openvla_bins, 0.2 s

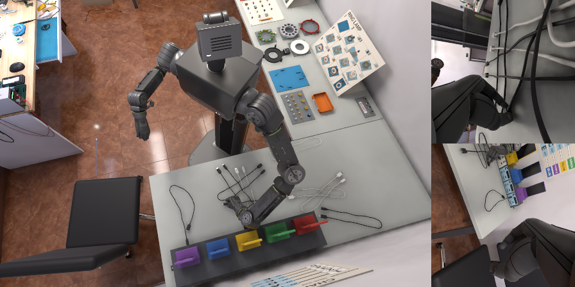R -367 -38 1245, -36 54 76, 49 80 -33, 15, tips 13 20 104, 13 59 105, 5 36 62, -9 33 55, -18 33 50. L 69 317 1286, -55 33 77, 3 93 -38, 1, tips 12 -31 104, 13 -51 106, 5 -36 60, -8 -34 54, -18 -33 48. Base. Camera 2103, -1 -38 -93

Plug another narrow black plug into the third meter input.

128 128 128 128 128 128 49 128 128 128 128 128 128 128 128 128 128 128 128 128 128 128 127 126 122 128 128 128 0 129 127 128 128 128 128 128 128 127 128 128 127 129 128 127 128 128 128
